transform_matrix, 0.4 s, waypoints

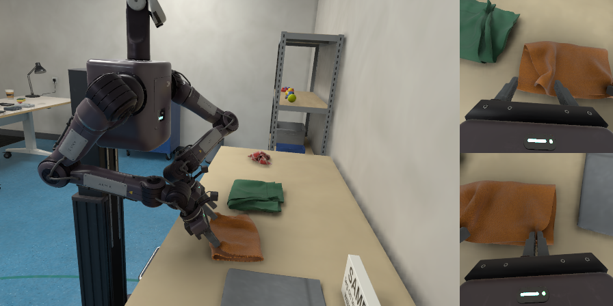R 349 -125 841, 54 19 -82, 34 -94 0, 4. L 309 56 856, 69 13 -71, 19 -98 1, 77. Base. Camera 477 -1002 1417, -11 95 -29, 99 13 6
right matrix: 0.768 0.337 0.544 0.349 0.275 -0.942 0.194 -0.125 0.578 0.001 -0.816 0.841; gripper: 0.004
left matrix: 0.699 0.192 0.689 0.309 0.142 -0.981 0.129 0.056 0.701 0.008 -0.713 0.856; gripper: 0.077
base: 0.000 0.000 0.000

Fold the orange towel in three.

right matrix: 0.768 0.338 0.544 0.349 0.276 -0.941 0.195 -0.125 0.578 0.001 -0.816 0.841; gripper: 0.003
left matrix: 0.699 0.192 0.689 0.306 0.142 -0.981 0.130 0.063 0.701 0.007 -0.713 0.855
